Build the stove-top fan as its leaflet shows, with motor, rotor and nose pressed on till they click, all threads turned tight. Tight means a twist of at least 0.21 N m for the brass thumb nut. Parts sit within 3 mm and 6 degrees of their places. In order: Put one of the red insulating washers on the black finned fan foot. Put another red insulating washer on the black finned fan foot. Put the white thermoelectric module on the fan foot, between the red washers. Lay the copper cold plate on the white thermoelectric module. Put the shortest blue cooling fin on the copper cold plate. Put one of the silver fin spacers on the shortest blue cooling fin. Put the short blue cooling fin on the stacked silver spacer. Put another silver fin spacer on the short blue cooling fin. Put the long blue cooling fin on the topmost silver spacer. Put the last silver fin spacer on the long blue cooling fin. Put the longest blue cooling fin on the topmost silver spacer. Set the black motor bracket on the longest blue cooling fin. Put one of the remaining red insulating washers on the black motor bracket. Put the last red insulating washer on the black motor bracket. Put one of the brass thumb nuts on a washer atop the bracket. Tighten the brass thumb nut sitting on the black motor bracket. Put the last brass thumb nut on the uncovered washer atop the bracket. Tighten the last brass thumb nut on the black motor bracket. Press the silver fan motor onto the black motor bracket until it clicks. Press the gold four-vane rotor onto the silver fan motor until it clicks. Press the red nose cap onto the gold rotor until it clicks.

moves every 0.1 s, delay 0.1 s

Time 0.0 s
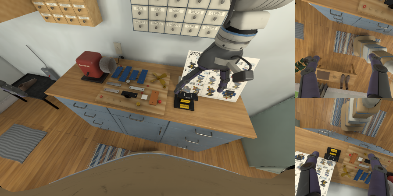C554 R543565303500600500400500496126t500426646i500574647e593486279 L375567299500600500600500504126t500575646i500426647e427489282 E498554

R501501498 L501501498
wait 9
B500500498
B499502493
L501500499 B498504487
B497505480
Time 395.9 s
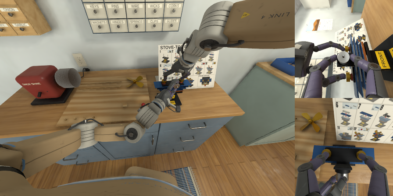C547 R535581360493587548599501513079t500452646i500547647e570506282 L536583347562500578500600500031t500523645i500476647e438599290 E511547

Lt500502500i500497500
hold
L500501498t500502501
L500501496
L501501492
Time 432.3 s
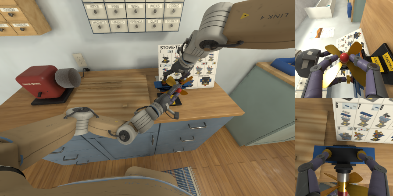C547 R535581361493587548599502512080t500451646i500548647e571507282 L537583338571499570500600500029t500523646i500478647e433590300 E511547

Lt500494500i500506500
Lt500495498i500509497
Lt500484493i500525488
Ri500494501 Lt500474486i500539477
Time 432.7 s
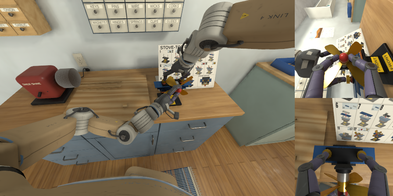C547 R535581361493587548599502512080t500451646i500548647e571507282 L537583338571499570500600500021t500519647i500481648e433590300 E511547

Lt500471484i500541474
Lt500471484i500541474
hold
Ri500495501 L500501499t500472485i500542474
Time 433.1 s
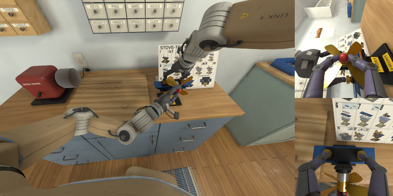C547 R535581361493587548599502512080t500451646i500547647e570507282 L537583338571500570500600500018t500517645i500483646e433590300 E511547

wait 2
Rt500508500 L500501500
L500501501
L499501503
Ri500495501 L499501504
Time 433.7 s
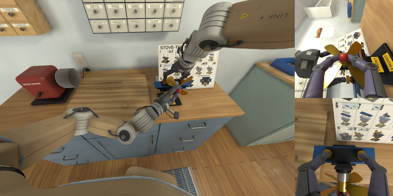C547 R535581361493587548599501512080t500451646i500548647e570507282 L537583338571499570501600500018t500517645i500483646e433590300 E511547

L499501504
L499501505
L499501505
Rt500507501
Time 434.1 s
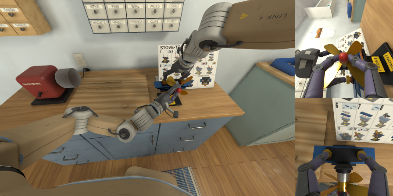C547 R535581361493587548599501512080t500451646i500548647e570507282 L537583339571499570501600500016t500516645i500484646e432589301 E511547

L499501504
hold
L499501501
Ri500496500 L500501499
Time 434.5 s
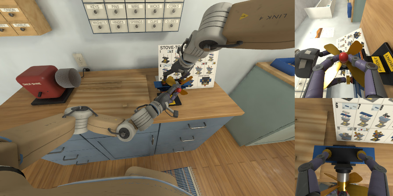C547 R535581361493587548599502512080t500451646i500547647e570507283 L537583340572499570500600500016t500516645i500484646e432589301 E511547

L500501499
hold
Rt500507500i500497501
hold
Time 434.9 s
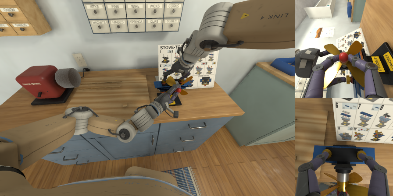C547 R535581361492587548599502513080t500451646i500547646e571507282 L537583339571499570500600500016t500516645i500484646e432589301 E511547

hold
Rt500507500 Lt500486494i500523490
L500501499t500499500i500501500
Lt500502500i500498500
Lt500504500i500496500
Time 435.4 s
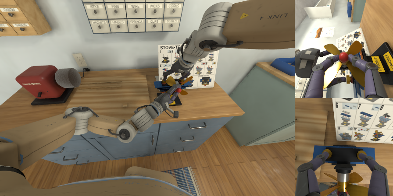C547 R535581361493587548599502512080t500451646i500548646e570507282 L537583339571499570500600500018t500517645i500483647e432589300 E511547

Li500496500
hold
Lt500501500i500497500
Lt500502501
hold
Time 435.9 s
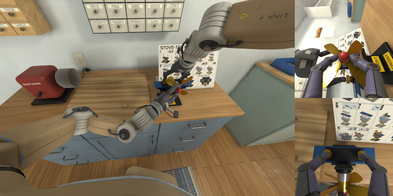C547 R535581361493587548599501512080t500452646i500548646e570507282 L537583339571499570500600500027t500522645i500478647e432589300 E511547

Rt500506501
L501501498t500501500
L501501497
L501501494
L502501490e505500500
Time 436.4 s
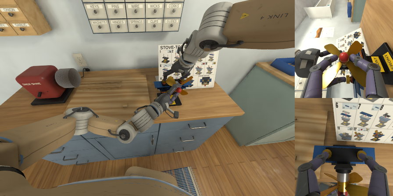C547 R535581361493587548599502512080t500451646i500548646e571507282 L537583339571499570501600500030t500524646i500477647e432590300 E511547

L502501486
Ri500497501 L503501484
L503501486
hold
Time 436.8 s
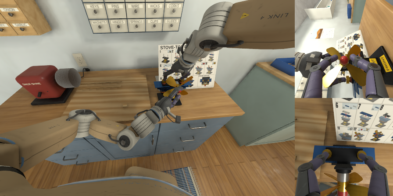C547 R535581361493587548599502512080t500451646i500548647e571507282 L538583333571500570500600500030t500524646i500477647e435591299 E511547

hold
L500502500
hold
L500501499t500495500i500505500
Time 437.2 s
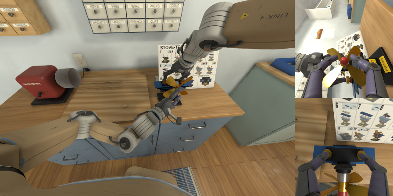C547 R535581361493587548599502512080t500451646i500548647e571507282 L538583332571499570500600500030t500524646i500477647e436592298 E511547

hold
Ri500498501 Lt500495500i500505500
Lt500495500i500505500
Lt500495500i500505500
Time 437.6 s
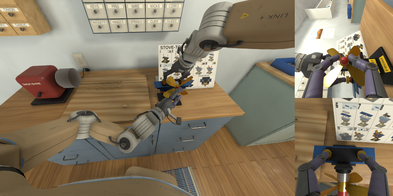C547 R535581361493587548599502512080t500451646i500548647e571507282 L538583332571499570500600500021t500519646i500481647e436592298 E511547

Lt500495500i500505500
Lt500495500i500505500
Lt500495500i500505500
Lt500495500i500505500
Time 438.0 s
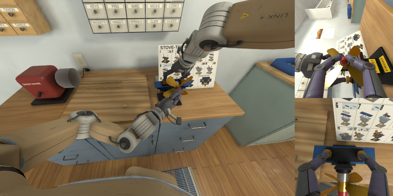C547 R535581361493587548599502512080t500451646i500548647e571507282 L538583332571499570500600500008t500512646i500487647e436592298 E511547

Lt500495500i500505500
Lt500495500i500506500
Lt500498499i500504498
Lt500488494i500518491
